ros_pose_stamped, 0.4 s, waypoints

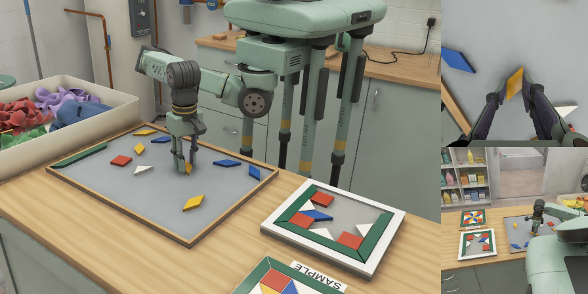R 582 64 32, 0 0 -100, 99 -12 0, 30. Base. Camera 1187 822 576, -62 -64 -46, -72 69 1
pose: {position: {x: 0.5817, y: 0.0645, z: 0.0319}, orientation: {x: -0.750, y: -0.662, z: 0.002, w: 0.000}}
gripper: {position: 0.0300}
base: {forward: 0.0000, left: 0.0000, turn_left: 0.000}

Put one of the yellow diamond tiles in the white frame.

pose: {position: {x: 0.5779, y: 0.0750, z: 0.0519}, orientation: {x: -0.747, y: -0.665, z: 0.001, w: 0.000}}
gripper: {position: 0.0262}
base: {forward: -0.0004, left: -0.0001, turn_left: 0.000}
